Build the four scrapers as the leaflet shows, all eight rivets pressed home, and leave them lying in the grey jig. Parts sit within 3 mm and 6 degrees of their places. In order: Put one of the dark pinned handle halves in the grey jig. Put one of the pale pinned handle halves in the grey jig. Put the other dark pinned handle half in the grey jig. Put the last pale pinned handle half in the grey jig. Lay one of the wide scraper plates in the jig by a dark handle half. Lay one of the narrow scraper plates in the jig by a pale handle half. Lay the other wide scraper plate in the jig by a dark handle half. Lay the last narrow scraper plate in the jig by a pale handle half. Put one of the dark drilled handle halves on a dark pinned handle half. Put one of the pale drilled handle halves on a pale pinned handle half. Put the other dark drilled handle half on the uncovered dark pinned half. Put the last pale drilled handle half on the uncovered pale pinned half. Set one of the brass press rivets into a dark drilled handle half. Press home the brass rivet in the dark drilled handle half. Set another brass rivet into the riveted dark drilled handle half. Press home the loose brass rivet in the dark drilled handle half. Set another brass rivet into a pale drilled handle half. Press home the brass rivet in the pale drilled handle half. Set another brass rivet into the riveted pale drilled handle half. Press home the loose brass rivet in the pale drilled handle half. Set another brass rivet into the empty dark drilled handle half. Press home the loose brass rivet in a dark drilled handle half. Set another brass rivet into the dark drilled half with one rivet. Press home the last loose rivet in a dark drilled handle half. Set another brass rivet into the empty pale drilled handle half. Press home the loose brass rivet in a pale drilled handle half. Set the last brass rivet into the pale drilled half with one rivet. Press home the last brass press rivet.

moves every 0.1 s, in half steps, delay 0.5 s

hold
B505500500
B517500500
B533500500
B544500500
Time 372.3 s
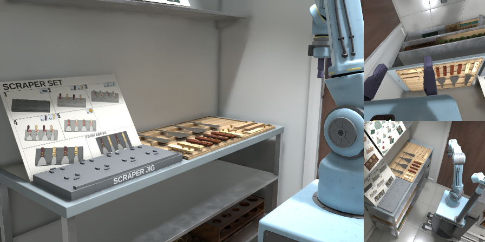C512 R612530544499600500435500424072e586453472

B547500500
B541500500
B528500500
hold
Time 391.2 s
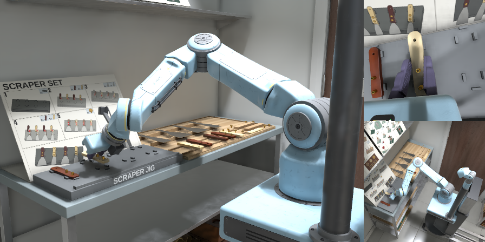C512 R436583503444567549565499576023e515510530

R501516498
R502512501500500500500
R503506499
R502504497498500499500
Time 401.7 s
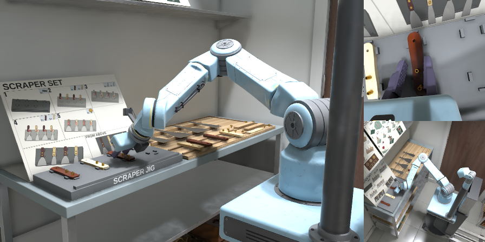C512 R452585521446570546565499576032e535513545

R540502534499460495500e565450485
R540502531499462495500e547436472
R531500526499468495500e528444473
R522500518498476496500e513460478
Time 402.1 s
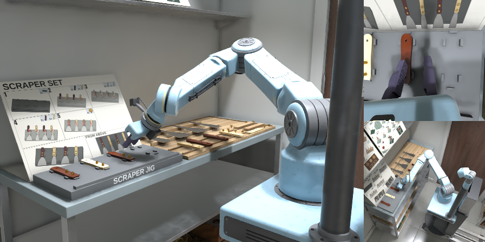C512 R460580528440574530544499590032e555512552

R518502516499480497500e505462477
R520500517502482497500e502468480
R517498518502482497500e511488493
R517500518499482497500e529520513
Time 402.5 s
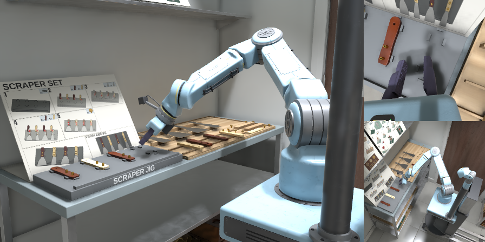C512 R469580535437577510515498599032e570503550

R518500516499482497500
R519502514500482496500
R525502520500476496500
R539502533501462494500
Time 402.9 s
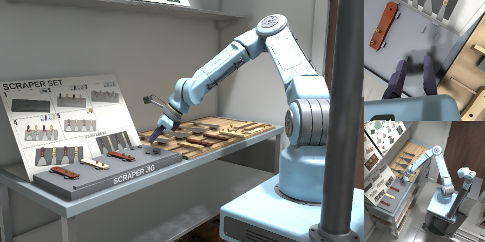C512 R473580539438579500499499600032e572495545

R553502544502450492500
R559502545503444490500
R564502548505438491500
R572502558508432491500
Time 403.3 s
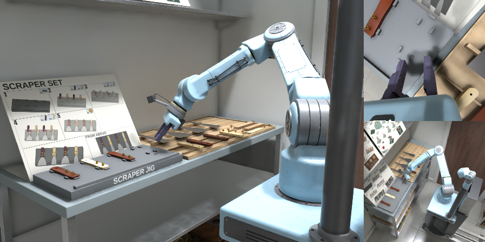C512 R478580543441580492485499599032e580502549

R578504564509426489500
R580504565511422490500
R582504566511422493500e490518505
R587502569515422495500
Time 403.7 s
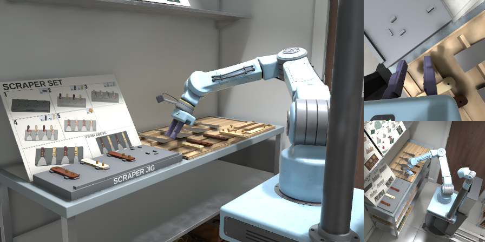C512 R488580551451583474453499588032e592522556

R586504571515422495500
R586502571516422496500
R585502572517422499500e506512501
R587502573516422500500e516522500
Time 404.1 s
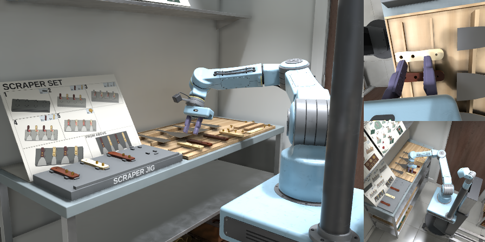C512 R505580564475588459414499550032e594530558

R587502573515422502500e523528500
R581504570514426504500
R565512558511440505500e527528498
R545520541508458502500e521516496
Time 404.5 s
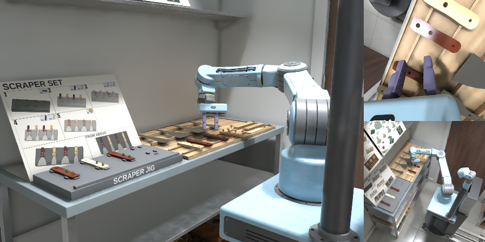C512 R523581580501592461400498493032e593531558

R523514521504478500500
R508504507
R499500502503500499500
hold
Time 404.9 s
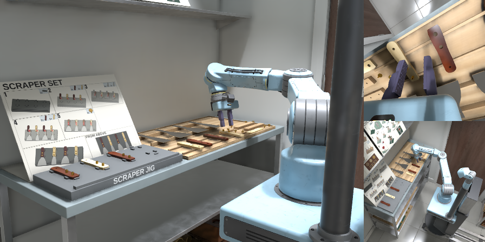C512 R542581595516596476421498439032e598538559

hold
R498514499
R498528499
R498532499
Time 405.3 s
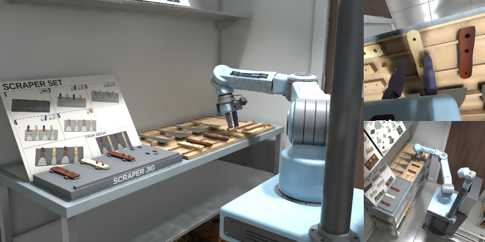C512 R548584601519597482434499425032e601540558

R498526499500498500468
R500514500
hold
R500500500
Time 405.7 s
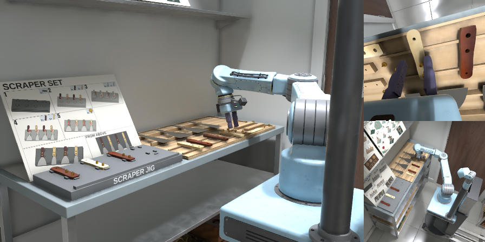C512 R548585601519597483434500425032e601541558

hold
hold
R500496500
R500470500
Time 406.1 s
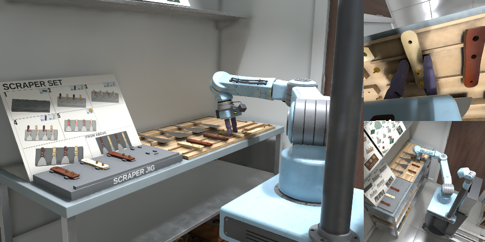C512 R547590601519597483435500424025e601545558

R495446497500506500500
R470450477500532500500e483428497
R444470457498560499500e480432495
R432486447498574499500e479452496
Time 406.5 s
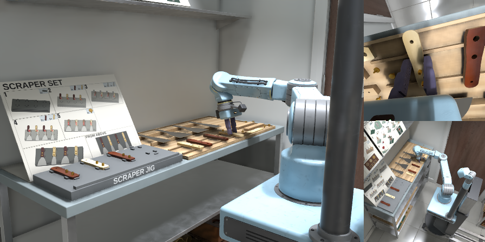C512 R547590601519597483435500424023e601545558

R426494444498580499500e486472496
R426498444497578501500e489482498
R430498446497576501500e492482498
R429500448497578501500
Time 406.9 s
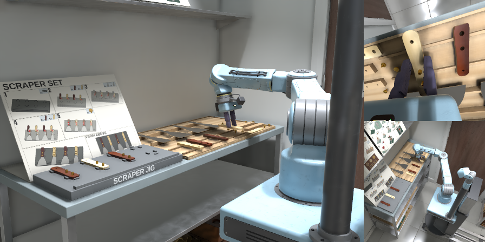C512 R545582598517597481427500432023e600536558

R425500446499580502500
R427498447499578502500
R428498449499578502500
R426498448499580502500e478458489
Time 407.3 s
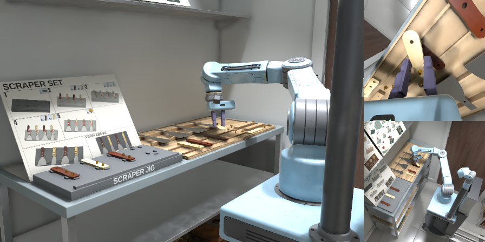C512 R529580586505596474402500482023e596528557

R426498448499580502500e472456488
R428498449498578503500
R428498449499580502500
R429498448499578502500
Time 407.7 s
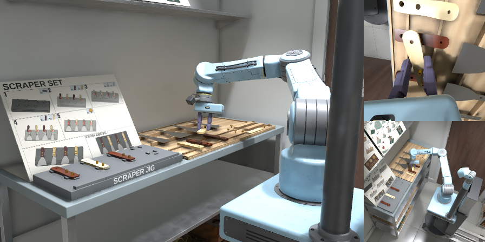C512 R514580575489596475408500540023e594521556

R429498448501578503500
R432498450501576503500
R436498452501574503500e398426436
R439498454502572501500
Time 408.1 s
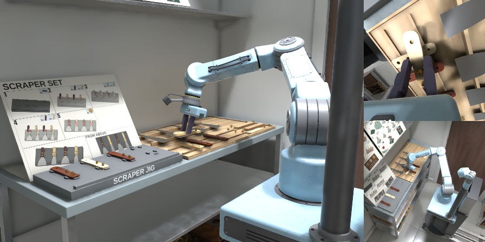C512 R498580564476596486447499585023e587510553

R441498455500572500500
R446508458500562500500
R462526470502546501500
R476528481502530501500
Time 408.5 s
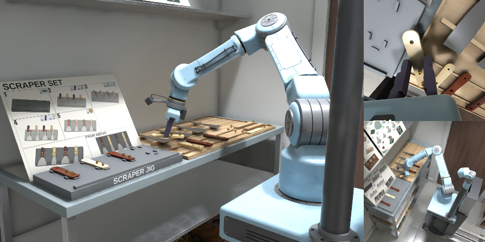C512 R483580553471596502504499600023e568492543

hold
hold
R502500501499500502500
hold
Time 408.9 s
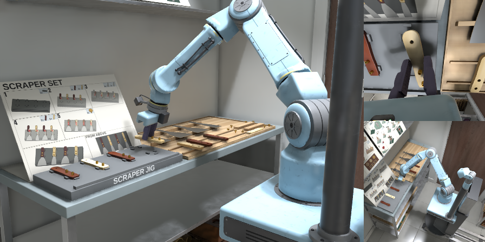C512 R470580543475595517553499585023e545481527

hold
R501508498
R500514496498502499500
R500514496
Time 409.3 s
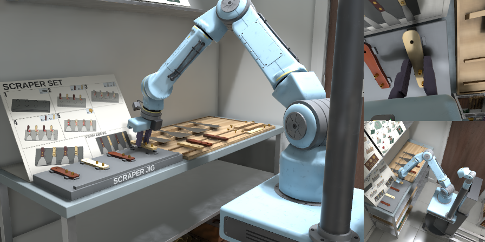C512 R467584541477595521564499577023e538481523

R501510498
R503508499
R501506498498500499500
R501506498496500495500
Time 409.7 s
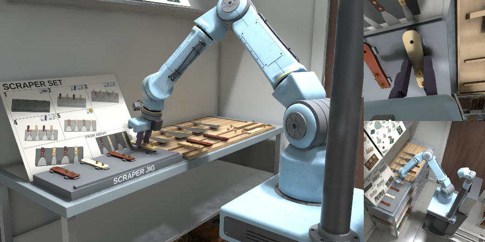C512 R467585541476595520564499577023e538481523

R500506500494500494510
R500506500496500495508
hold
hold
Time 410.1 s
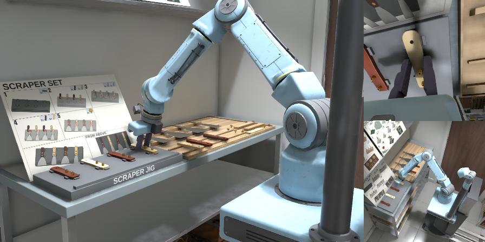C512 R468587540477595520565500576023e536482523

R500496500
R501474503
R504452512501500503500
R514462550508500510500
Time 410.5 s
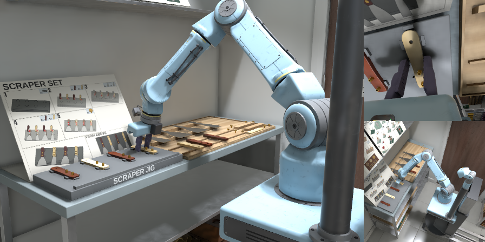C512 R468588540481597517565500576032e536484525

R523484593514500515500e545498522
R526496612515500518500
R528498613516500519500
R527498610516498519500
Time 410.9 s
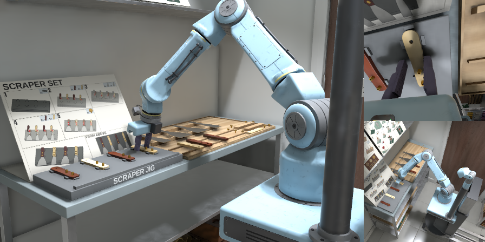C512 R468586540481597517565500576032e538483525

R527498610516498519500
R529500611516500519500
R526498607516500519500
R524500599515500518500e516524524
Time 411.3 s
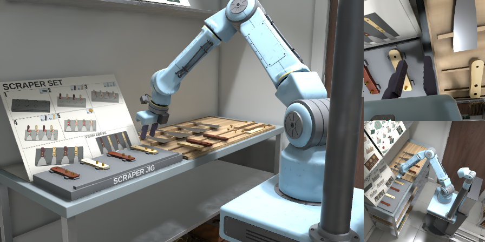C512 R472581557471593525565500576032e547482529

R524500592514500515500e513524522
R519502577513500513500e524532531
R515504568512500512500e543544540
R511502551508500510500e544542536
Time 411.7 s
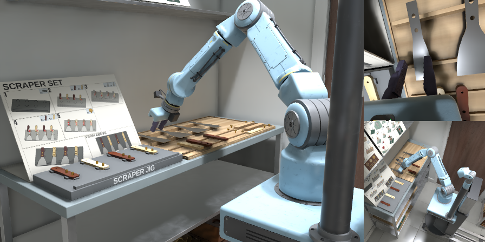C512 R478580582458584535564500577032e554485535

R505500522e525520517
Re507504504
R500500500
hold
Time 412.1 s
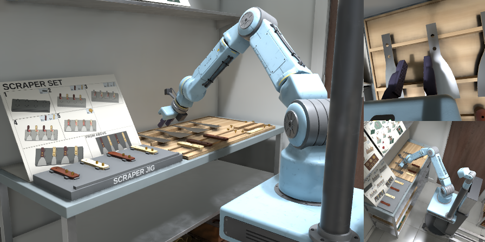C512 R483581601449574543564499577032e558491540

hold
R501510503
R501528505
R500538507497502501500
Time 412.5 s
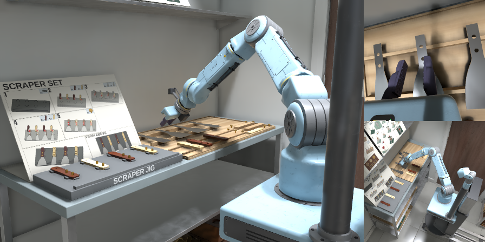C512 R484581607446570546564499577032e563496545

R501534503
R500522500500500500500
hold
hold
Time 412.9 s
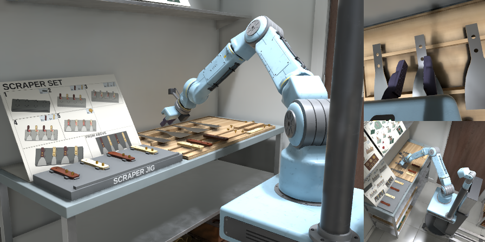C512 R484582608446570546564499577032e564497546

R498500499500500500468
hold
hold
hold
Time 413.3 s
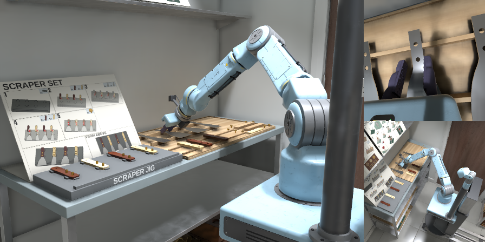C512 R485589609446571546565500576032e567504550

hold
hold
hold
R499482495
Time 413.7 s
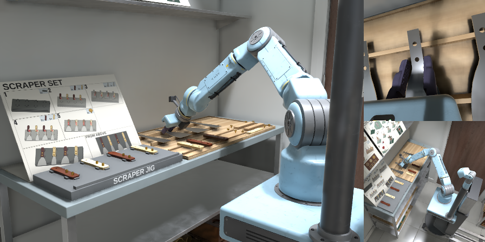C512 R484589609446571546565500576021e567505550

R496458488
R493446465
R489446437
R489462414
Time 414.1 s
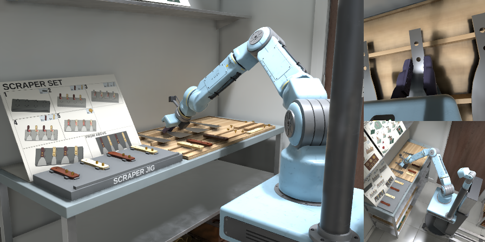C512 R484589609446571546565500576020e567505550

R491484399
R492496397
R493498395e517496499
R493500393
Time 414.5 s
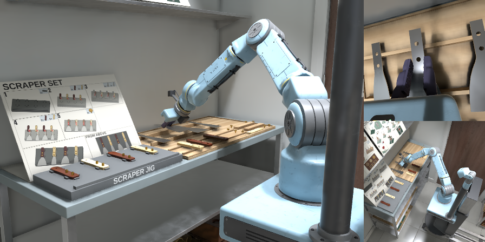C512 R483582605446571546565500576020e565497546

R494500394
R490500393
R487500394
R481502397e456490487
